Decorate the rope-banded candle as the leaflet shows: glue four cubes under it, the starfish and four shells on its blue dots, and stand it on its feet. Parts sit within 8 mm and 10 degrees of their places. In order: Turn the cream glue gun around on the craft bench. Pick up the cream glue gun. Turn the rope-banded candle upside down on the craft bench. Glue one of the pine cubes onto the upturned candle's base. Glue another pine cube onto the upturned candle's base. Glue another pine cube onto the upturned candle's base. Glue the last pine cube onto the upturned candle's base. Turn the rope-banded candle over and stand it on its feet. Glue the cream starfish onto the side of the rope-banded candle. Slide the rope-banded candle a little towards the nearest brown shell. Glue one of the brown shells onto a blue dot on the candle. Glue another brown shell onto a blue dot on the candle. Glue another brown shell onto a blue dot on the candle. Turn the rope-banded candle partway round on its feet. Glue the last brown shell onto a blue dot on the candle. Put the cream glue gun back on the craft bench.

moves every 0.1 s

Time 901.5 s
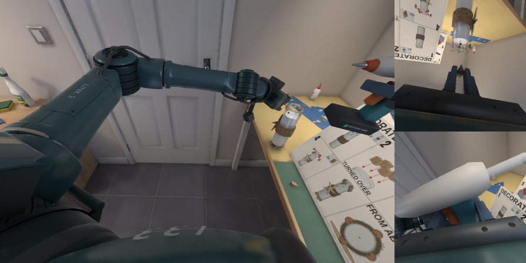C544 R597544326507519598596524489054e626568214 L573571364580543542458491590016e455537335

R526488489521496511500 L492459496500499499500
R528488488521495509500 L493470498
R532487487522494506500 L496484499
R535487486522494502500
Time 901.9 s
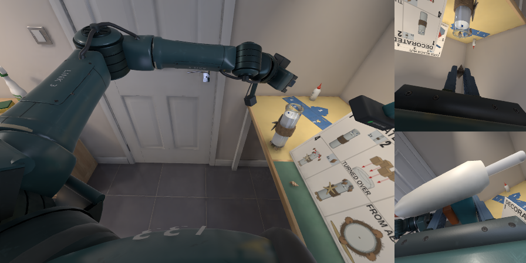C544 R610539321499489599592538505055e624570197 L571558363580543543457491590016e452529334

R537489488520493495500
R534491492516493488500
R525496500509494482500
R514500508503496479500
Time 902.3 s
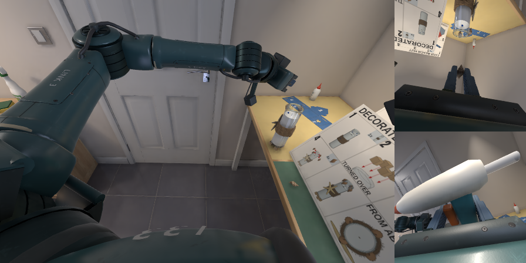C544 R624537318486469594596520521054e625565192 L570558363580543543457491590016e452529334

R504503516498497478500
R498506523494498478500
R494507528491498479500
R490508533490498480500
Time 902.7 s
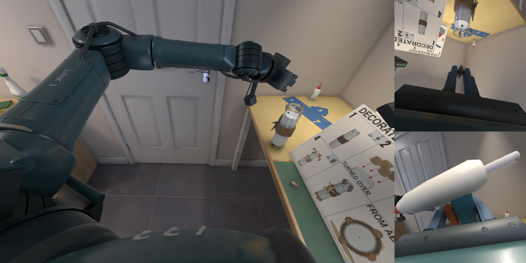C544 R624540327474483595596491525054e629556200 L571558363580543543457491590016e452529334

R486509539488499481500
R483510543487499482500
R481510547487499483500e498460547 Le499500500
R479511550486499485500
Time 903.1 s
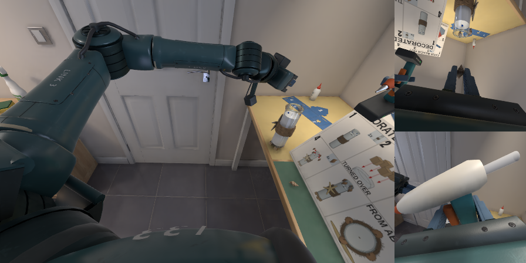C544 R617545345470509595590470532054e630542217 L571558363580543543457491590016e452529334

R478511551486499489500
R478511552485500492500
R478512551485501496500
R478512551486501499500
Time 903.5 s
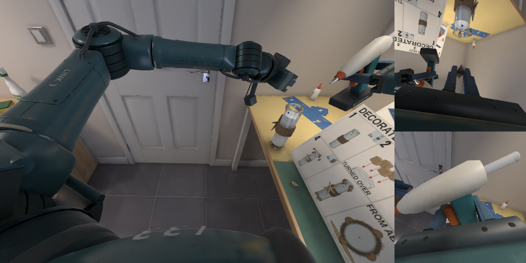C544 R608550366472533590586466539054e622528240 L571558363580543543457491590016e452529334

R478516549486501506500
R479518544487502512500
R483517531490502516500
R489515517494503518500
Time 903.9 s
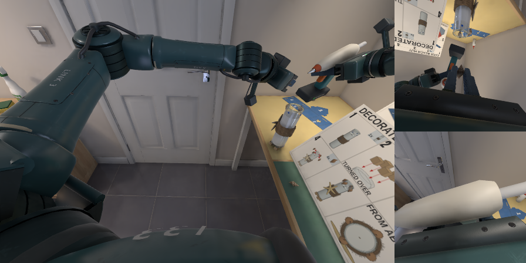C544 R600557383468545583590486542054e606530262 L571558363580543543457491590016e452529334

R496518507497502512500
R498520502
R499515500500500501500
hold
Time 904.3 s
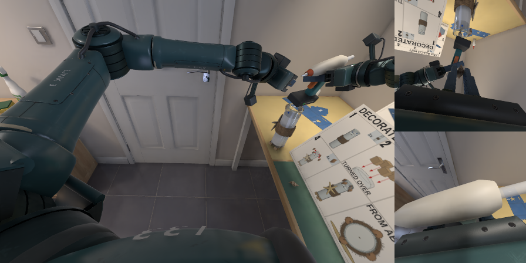C544 R599565385465544583591497541054e604536266 L571558363580543543457491590016e452529334

hold
hold
hold
hold
R499499500499500499500
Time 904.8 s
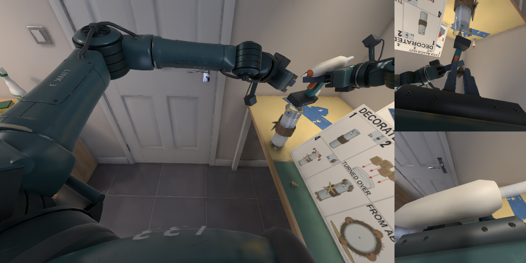C544 R599565385465544583591497541054e604536266 L571558363580543543457491590016e452529334

R499500500497500498500
R498500501496500498500
R498501501495500497500
R498502500494500496500
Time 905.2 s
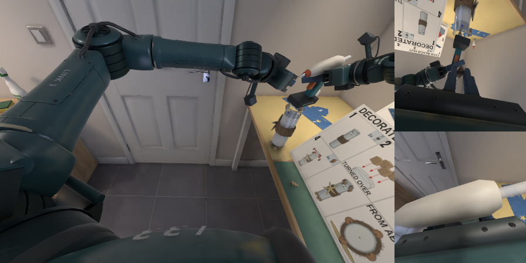C544 R599566386467551579591496541054e601535268 L571558363580543543457491590016e452529334

R498501500493500496500
R498501501494500496500
R498501501495500497500
R499501500496500498500
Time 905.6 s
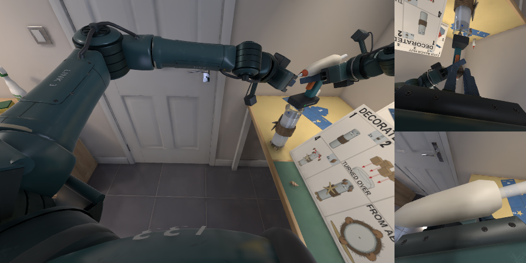C544 R598567386469559575591495541054e596533271 L571558363580543543457491590016e452529334

R500500500497500499500
hold
hold
hold
R500500499 L504499500
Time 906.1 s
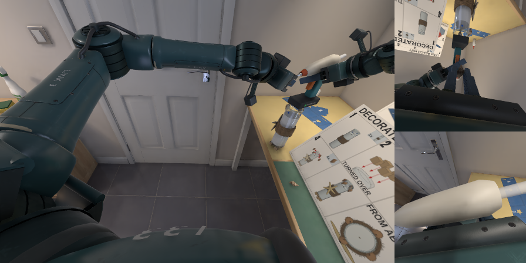C544 R598567386470560574591495542054e594534273 L571558363580543543457491590016e452529334

R501500498 L506498500500500501500
R502501498 L505499500
R503500498
R501500499 L500500500
